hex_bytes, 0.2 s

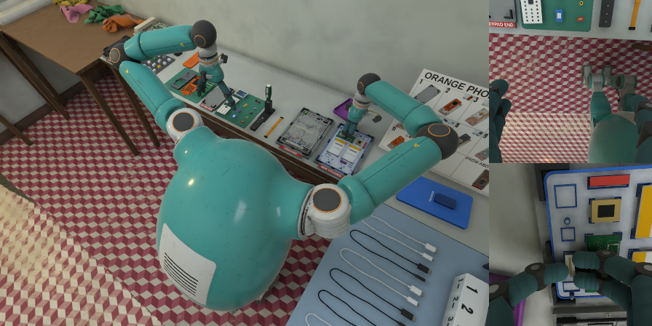R 372 822 700, 0 100 0, -59 0 -81, 3, tips 0 -11 130, 12 10 131, -12 10 131. L -140 628 713, 0 100 0, 80 0 -59, 126, tips 0 75 145, 12 -74 147, -12 -74 147. Base. Camera 827, -5 82 57, 100 6 0

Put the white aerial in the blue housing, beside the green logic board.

7FB7FE802800800800FFF800800800800800800800800800800800800800800800000800800800800800800800800800800800800
